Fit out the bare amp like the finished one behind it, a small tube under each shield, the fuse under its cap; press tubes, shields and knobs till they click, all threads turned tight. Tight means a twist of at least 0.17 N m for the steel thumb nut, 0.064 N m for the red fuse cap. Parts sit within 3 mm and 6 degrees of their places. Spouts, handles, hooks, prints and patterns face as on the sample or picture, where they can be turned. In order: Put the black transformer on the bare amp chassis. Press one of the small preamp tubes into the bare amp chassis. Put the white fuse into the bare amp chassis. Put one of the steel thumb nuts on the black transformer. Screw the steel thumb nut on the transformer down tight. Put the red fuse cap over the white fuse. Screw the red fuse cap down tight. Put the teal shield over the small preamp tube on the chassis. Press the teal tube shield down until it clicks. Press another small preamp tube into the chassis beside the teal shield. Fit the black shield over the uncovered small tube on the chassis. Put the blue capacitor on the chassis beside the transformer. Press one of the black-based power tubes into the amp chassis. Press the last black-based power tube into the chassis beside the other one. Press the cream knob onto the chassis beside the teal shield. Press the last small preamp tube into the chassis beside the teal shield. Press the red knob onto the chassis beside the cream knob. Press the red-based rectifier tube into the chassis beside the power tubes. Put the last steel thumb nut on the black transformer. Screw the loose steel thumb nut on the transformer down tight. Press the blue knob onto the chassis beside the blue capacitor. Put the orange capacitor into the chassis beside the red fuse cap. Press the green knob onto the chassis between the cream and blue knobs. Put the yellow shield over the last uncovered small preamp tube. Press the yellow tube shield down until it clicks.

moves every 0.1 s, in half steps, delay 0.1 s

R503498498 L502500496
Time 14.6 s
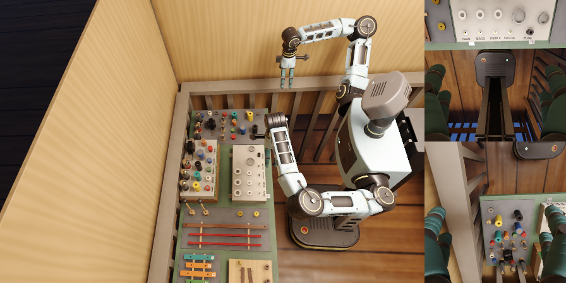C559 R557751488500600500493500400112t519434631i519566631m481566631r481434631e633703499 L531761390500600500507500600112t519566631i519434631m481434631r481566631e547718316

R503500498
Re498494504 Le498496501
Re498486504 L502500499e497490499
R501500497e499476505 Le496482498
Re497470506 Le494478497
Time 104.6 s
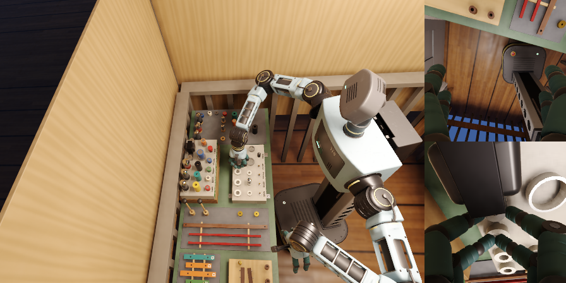C559 R494820405496598479598500479021t517481630i519518631m481507626r481492626e535752481 L541764290500600500480500598112t519566631i519434631m481434631r481566631e605724251

R510498499500432500500t501494500i500505500m500511503r500490502
R511498501500428500500t501493502i500506501m500513504r500488504
R509498501500446500500t501497502i500504501m500512504r500488504
Rt501500501m500509503
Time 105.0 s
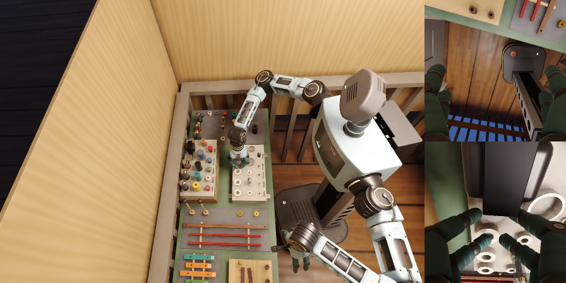C559 R495820405503598479599500515032t518475631i519523631m481516629r481483629e534751479 L541764290500600500480500598112t519566631i519434631m481434631r481566631e605724251

Rr500495501
hold
hold
Rm500501500
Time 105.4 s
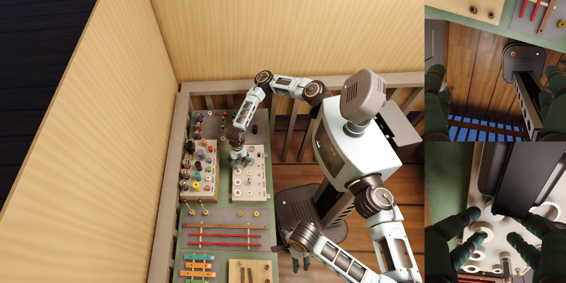C559 R496820405505598480597500523032t518476631i519524631m481523631r481477631e533751479 L541764290500600500480500598112t519566631i519434631m481434631r481566631e605724251

R502500499500498500500t500505500i500495500m500495500r500504500
R502502499500496500500m500495500
R502502501500494500500t500505500
R502502501t500504500i500495500m500496500r500504500
R502502501t500503499i500495499m500495499r500505499
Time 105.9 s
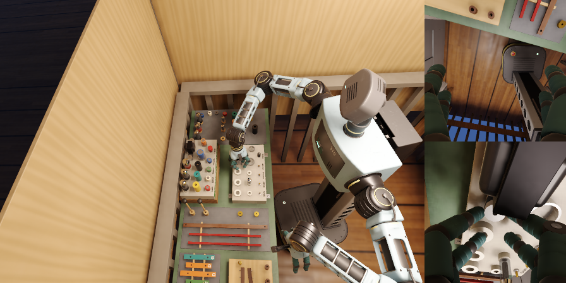C559 R496820405506598480597500526022t518481631i519520631m481518631r481481631e533752479 L541764290500600500480500598112t519566631i519434631m481434631r481566631e605724251

R502504501t500513495i500480492m500480492r500519493
Rt500522490i500468483m500469483r500530484
R501500502
R500498500501508502500t500519492i500472486m500485491r500516491
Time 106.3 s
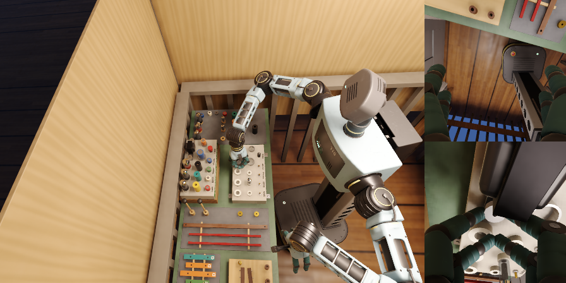C559 R496821405506598480596499526017t518483630i519517630m481504626r481494626e533752479 L541764290500600500480500598112t519566631i519434631m481434631r481566631e605724251

R498498501500522500500t500516494i500475489m500489494r500512494
R498498501500536500500t500525488i500463478m500477485r500523485
R496498501500542500500t501533480i500454465m500468473r500533473
R496500501500546500500t501534479i500453463m500467472r500534472
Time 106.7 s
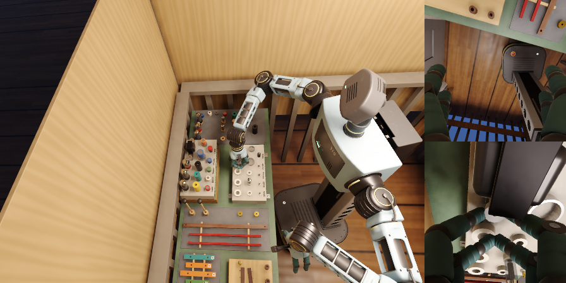C559 R495821404503598479599499511017t518483630i519517630m481504626r481494626e534752479 L541764290500600500480500598112t519566631i519434631m481434631r481566631e605724251

R494500502500546500500m500467471r500534471
R496498507500546500500
R495498510500546500500
R495498510500546500500
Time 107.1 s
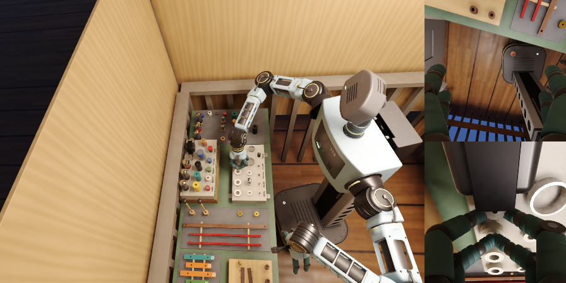C559 R494821403498598479599499489014t518485630i519515630m481504626r481495626e534752479 L541765290500600500480500598112t519566631i519434631m481434631r481566631e605724251

R497498509501548502500
R497498511501540502500
hold
R503500518502514499500
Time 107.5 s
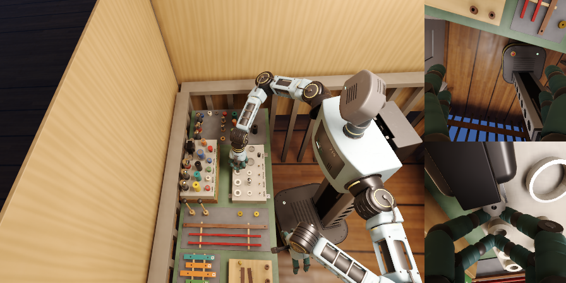C559 R492821401492598479594500465001t517491627i519508628m481504626r481495626e535753479 L541765289500600500480500598112t519566631i519434631m481434631r481566631e605724251

Rt502525483i500462467
hold
hold
R506498519t501519489i500469478m500473480r500527480
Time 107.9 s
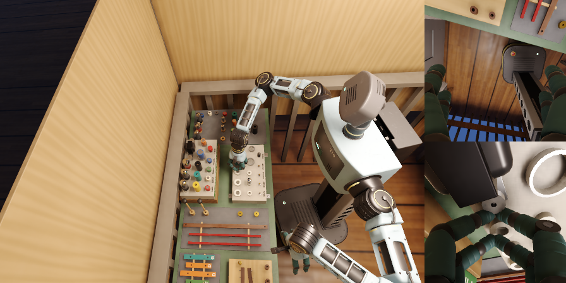C559 R492821401492597479593500463000t517492627i519508628m481504626r481495626e535753480 L541765289500600500480500598112t519566631i519434631m481434631r481566631e605724251

R506498513t500507497i500488494m500490495r500510495
R505496509t500499500i500501500m500501500r500499500
R502494508t500497500i500503500m500503500r500497500
R502490506t501496499i500504499m500505500r500496500
R502484506t501489501i500511500m500513502r500489502
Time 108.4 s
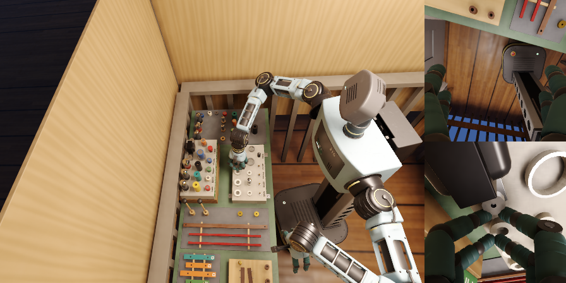C559 R492820402492598480593500462009t516487628i519513629m481507627r481492627e535754479 L541764290500600500480500598112t519566631i519434631m481434631r481566631e605724251

R504480507t501487502i500513501m500515504r500487504
R505478509t502486503i500513502m500513504r500488504
R505484511t501495501i500506501m500509502r500491502
R506490513500496500500t501501501i500500501m500504501r500496501
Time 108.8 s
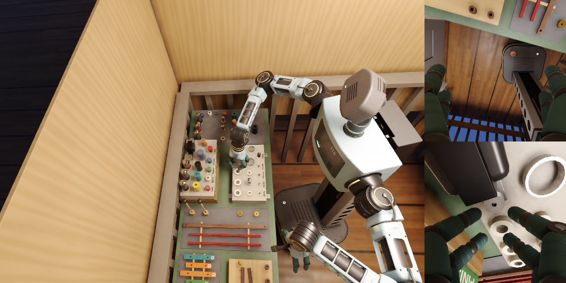C559 R493817403492598480593500462036t518473631i519526631m481521630r481479630e535752480 L541764290500600500480500598112t519566631i519434631m481434631r481566631e605724251

R507494510500478500500
R508496506500456500500r500499500e496488501
R509498501500438500500t500501500
R511500501500430500500m500501500
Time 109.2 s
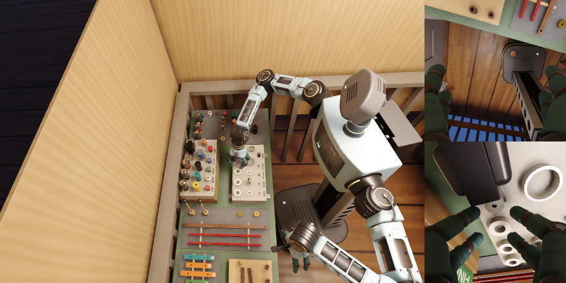C559 R494816404495598479597500476033t519475631i519524631m481523631r481476631e535751481 L541764290500600500480500598112t519566631i519434631m481434631r481566631e605724251

R511500501500428500500
R511500501500432500500
R509506501500450500500
R507514502
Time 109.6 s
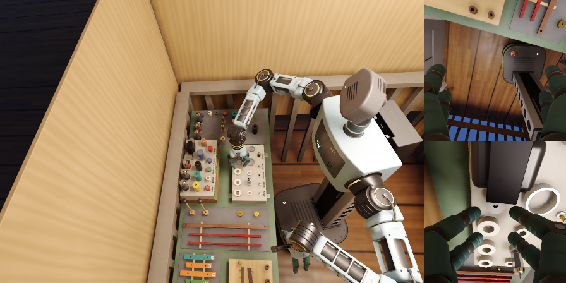C559 R495817404504598479599500516032t519476631i519524631m481524631r481476631e534750480 L541764290500600500480500598112t519566631i519434631m481434631r481566631e605723251

R502518501
R502518501
R502514501
hold
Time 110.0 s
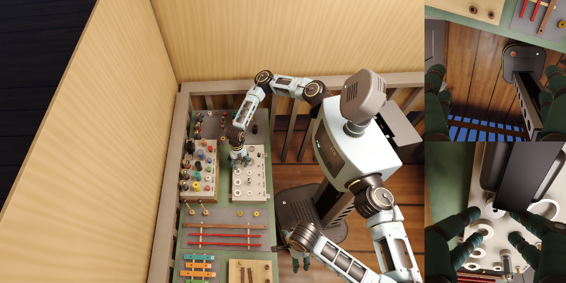C559 R496820405505598479597499523032t519476631i519524631m481524631r481476631e533751479 L541764290500600500480500598112t519566631i519434631m481434631r481566631e605723251

R502502501501500502500
hold
hold
hold
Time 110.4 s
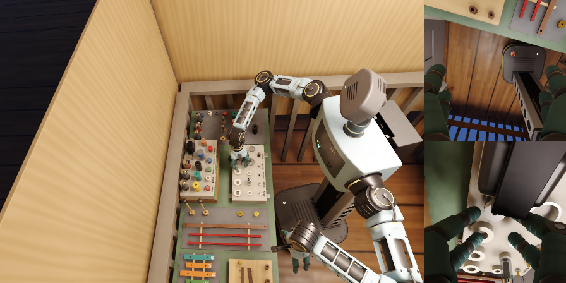C559 R496820405505598480597500523032t519476631i519524631m481524631r481476631e534751479 L541764290500600500480500598112t519566631i519434631m481434631r481566631e605723251

R500500500500498500500t500505500i500495500m500496500r500504500
R501500502500494500500
Rt500505500i500495500m500496500r500504500
R502502501t500504500i500495500m500496500r500504500
